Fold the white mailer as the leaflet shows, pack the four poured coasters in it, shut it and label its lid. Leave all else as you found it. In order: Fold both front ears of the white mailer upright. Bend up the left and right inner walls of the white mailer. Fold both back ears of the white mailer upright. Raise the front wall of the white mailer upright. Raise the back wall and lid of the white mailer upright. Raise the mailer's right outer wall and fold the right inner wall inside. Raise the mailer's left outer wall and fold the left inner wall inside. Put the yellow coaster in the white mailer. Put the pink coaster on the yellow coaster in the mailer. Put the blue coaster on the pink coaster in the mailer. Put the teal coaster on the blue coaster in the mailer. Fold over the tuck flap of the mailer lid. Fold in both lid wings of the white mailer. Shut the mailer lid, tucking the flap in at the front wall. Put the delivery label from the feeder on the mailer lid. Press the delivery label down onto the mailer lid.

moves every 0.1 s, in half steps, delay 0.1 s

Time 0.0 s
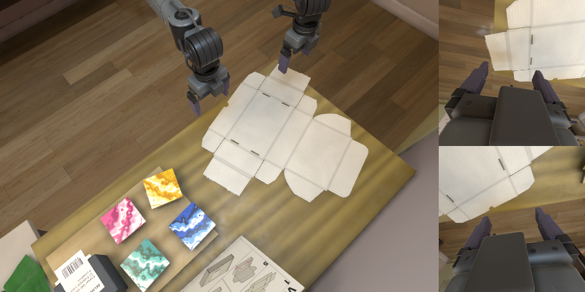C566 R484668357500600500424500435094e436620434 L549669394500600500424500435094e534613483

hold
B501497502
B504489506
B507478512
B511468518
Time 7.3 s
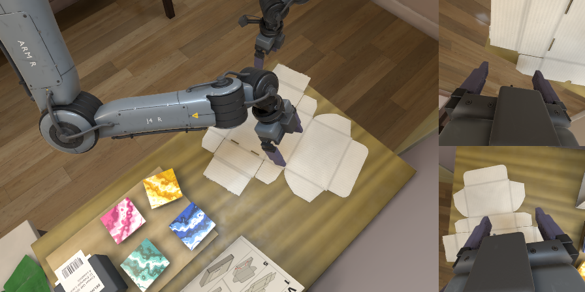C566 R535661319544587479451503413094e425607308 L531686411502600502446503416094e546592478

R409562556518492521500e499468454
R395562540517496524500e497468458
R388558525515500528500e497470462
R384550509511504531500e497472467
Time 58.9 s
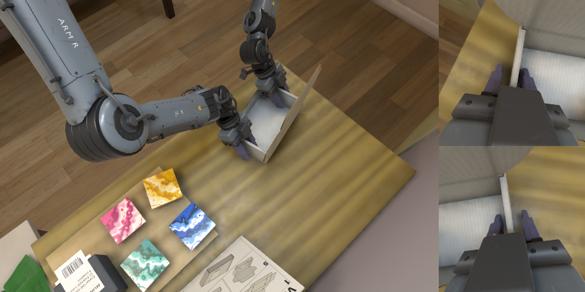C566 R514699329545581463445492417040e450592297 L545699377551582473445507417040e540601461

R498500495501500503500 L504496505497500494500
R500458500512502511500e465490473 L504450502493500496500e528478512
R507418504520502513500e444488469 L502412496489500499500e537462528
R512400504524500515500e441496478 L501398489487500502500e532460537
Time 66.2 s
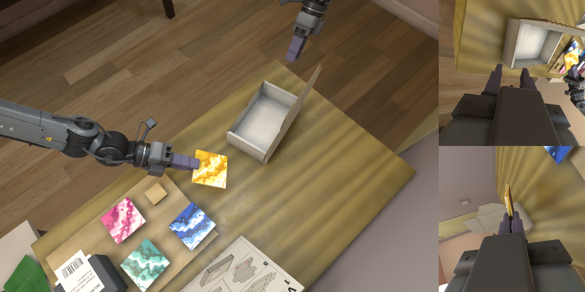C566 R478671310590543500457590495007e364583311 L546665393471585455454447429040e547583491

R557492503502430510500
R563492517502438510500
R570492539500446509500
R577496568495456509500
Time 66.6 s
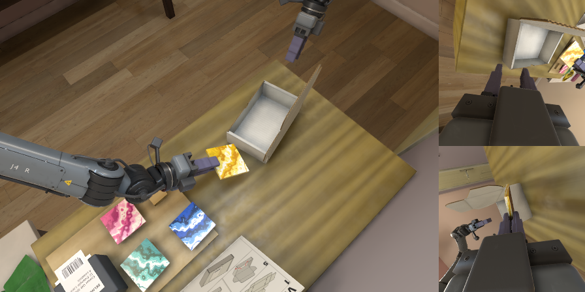C566 R490669312576549543458587475007e382583294 L546665393471585455454447429040e547583491

R583502582493466510500
R582516590493474510500
R577526590492478507500
R573534590493482505500
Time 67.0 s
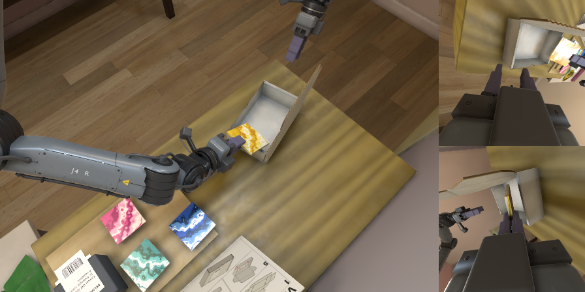C566 R507671329558556560462583460007e402593293 L546665393471585455454447429040e547583491

R571538589493484505500
R569538588492486507500
R565538583492488507500
R551540567495490504500
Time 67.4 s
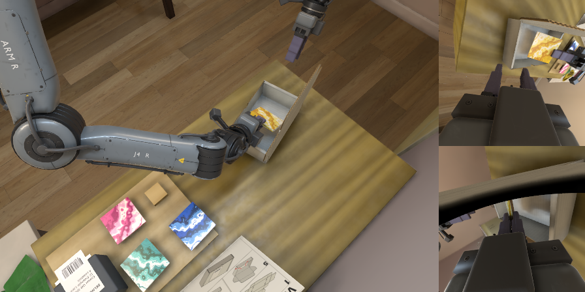C566 R521678346549561563464580451007e423602301 L546665393471585455454447429040e547583491

R533538544496494503500
R518532525
R510522512
R503512504
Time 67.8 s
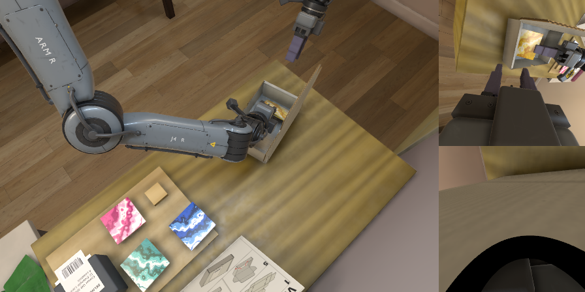C566 R531687360542565564464576446007e437606309 L546665393471585455454447429040e547583491

hold
hold
R500500500500500500500
hold
L500498500
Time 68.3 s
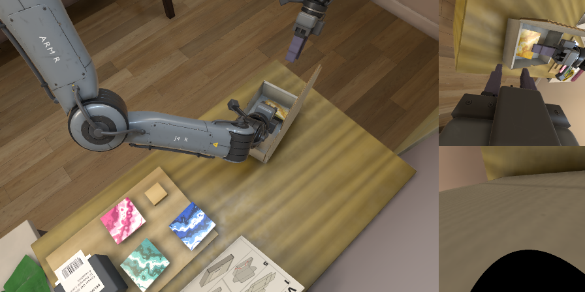C566 R532688360542563565465578448007e438606309 L546665393471585455454447429040e547583491

hold
hold
R500502500500500500540
R497504501497500501540
R497506501496502500540
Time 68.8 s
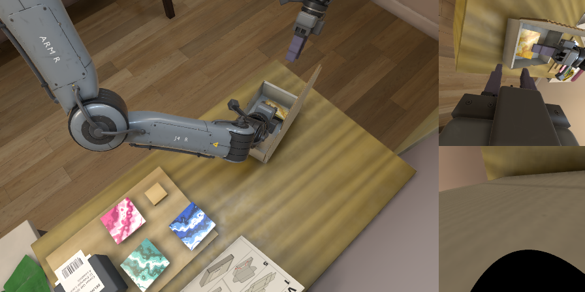C566 R532688360542563565465578448007e438606309 L546665393471585455454447429040e547583491

R497506501497502501540
R500502500500500500540
R503498499500500500540
R500500500500500500540
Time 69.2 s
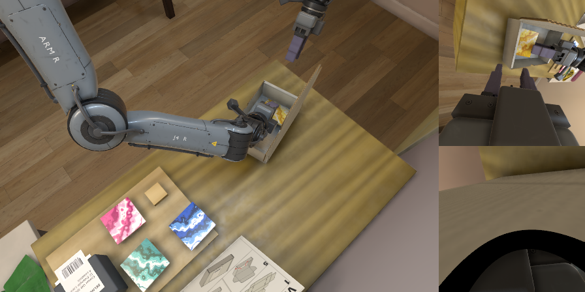C566 R532689360543564564464577447047e437606310 L546665393471585455454447429040e547583491

R500500500500500500540
R500500500500500500540
R500498500500500500532
R500500500
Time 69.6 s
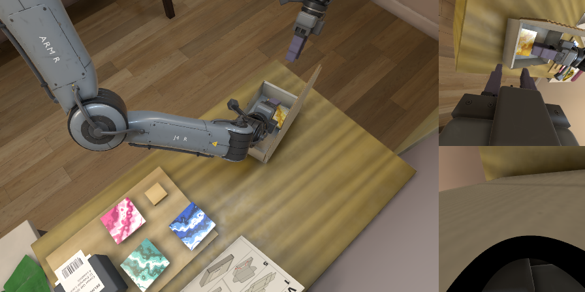C566 R532688360543564564464577447077e437606310 L546665393471585455454447429040e547583491

hold
hold
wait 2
R498502499
R499504497
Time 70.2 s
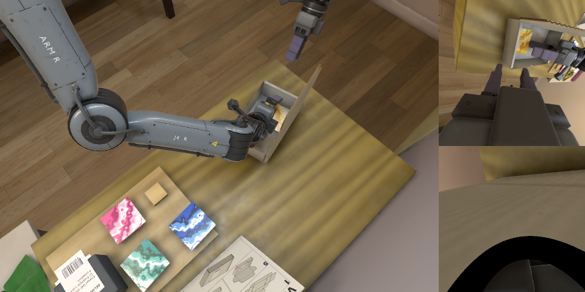C566 R532688360543564564464577447094e438606310 L546665393471585455454447429040e547583491

R497506496
R499504497
R498504499
R498504499
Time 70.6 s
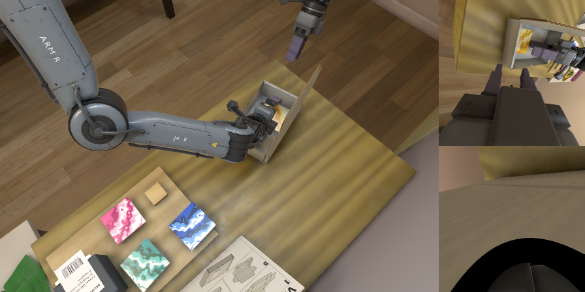C566 R531689360543564564464577447094e438606310 L546665393471585455454447429040e547583491

hold
hold
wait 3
R499502497
hold
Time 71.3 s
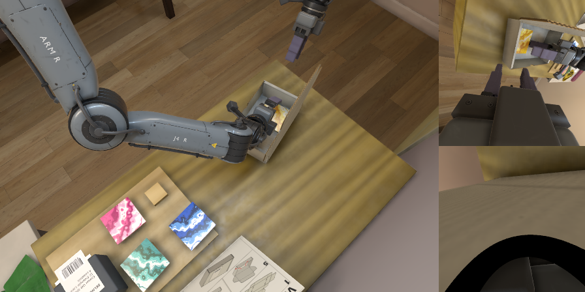C566 R531690360543564564464577447094e438606310 L546665393471585455454447429040e547583491

hold
hold
R494488490497500501500
R484474478
R476456467499502502500
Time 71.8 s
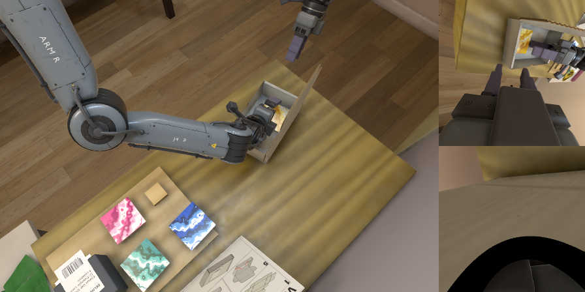C566 R531689359543565563464576446094e437606309 L547665393471585455454447429040e547583491

R469438459500506500466
R459422449504512497500
R446420440505518496460
R439434434507522495460
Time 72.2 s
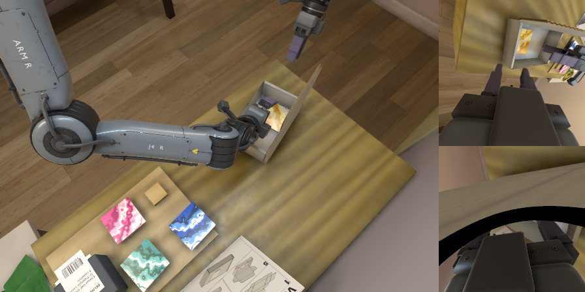C566 R524676350546565561462576448094e423602301 L547665393471585455454447429040e547583491

R438456434511524492460e395458472
R436484433512528486464
R431504433513532484467
R420516438510538485500
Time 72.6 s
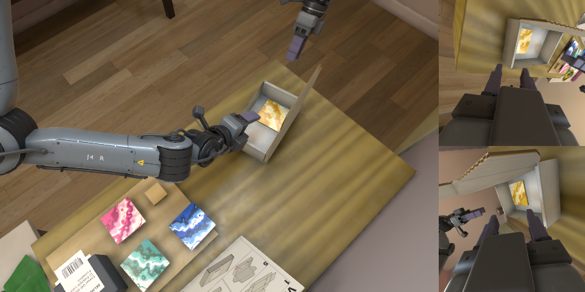C566 R510666335560558555458582460054e400594295 L547664393471585455454447429040e547583491

R410518439507544486500
R398518444504548488500
R393518446501554489500
R388516446498558490500e410464552
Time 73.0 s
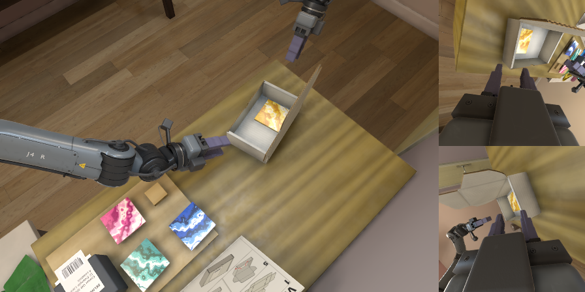C566 R491670322580548536457588479034e377586300 L546665393471585455454447429040e547583491

R383516448498558490500
R379516446498558490500
R378520445498560490500
R377520447498560490500
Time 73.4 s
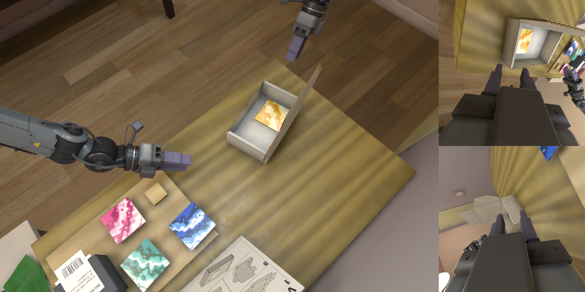C566 R466673310591542499458591496034e359579313 L546665393471585455454447429040e547583491

R374518448498560490500
R372518447497560492500e474512606
R372520447497560492500e486518604
R376520448498560490500e499524601
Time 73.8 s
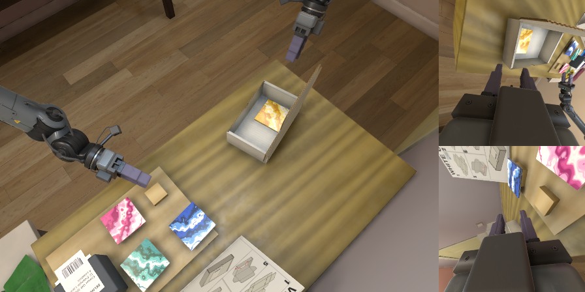C566 R438676298584536459466593512034e350580334 L546665393471585455454447429040e547583491

R379522455500556491500
R415536469501540494500
R456548486499522497500
R485536494499510497500
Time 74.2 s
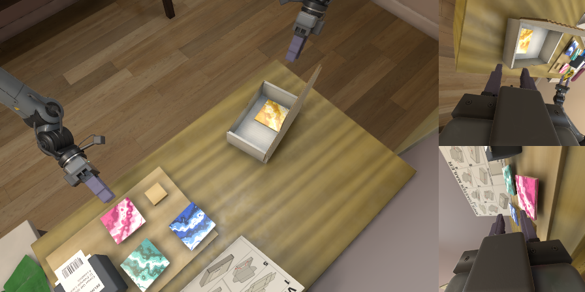C566 R414681289565531431478595522034e352586352 L546665393471585455454447429040e547583491

R496516500
hold
R501502498
hold
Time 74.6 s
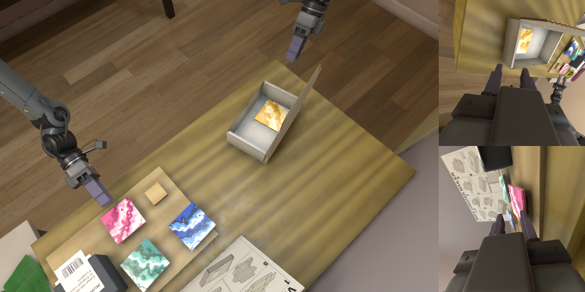C566 R412686288562530428480595523034e355590355 L546665393471585455454447429040e547583491

hold
R499522497
R499542493501500503500
R504532493
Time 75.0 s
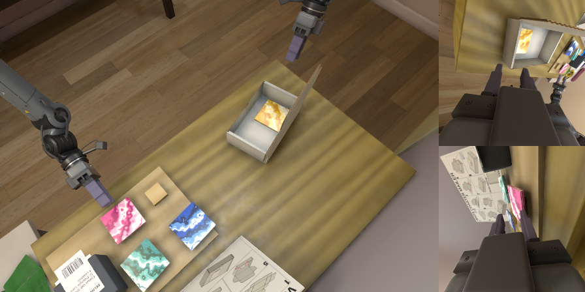C566 R412688287562531428480595523034e357592355 L546665393471585455454447429040e547583491

R505514491
R508506489
R516504483
R516502483
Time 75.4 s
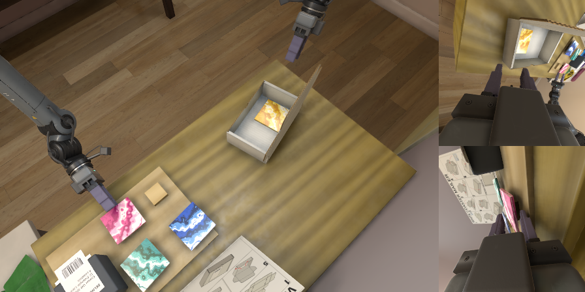C566 R413692285562531428479595523034e360595354 L546665393471585455454447429040e547583491

R514502482500500500466
R512502486
hold
hold
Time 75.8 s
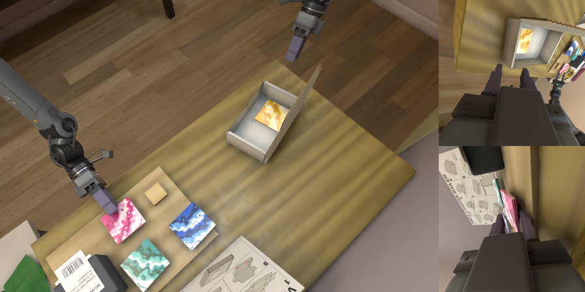C566 R415693283562532428479595524034e361596353 L546665393471585455454447429040e547583491

hold
hold
hold
hold
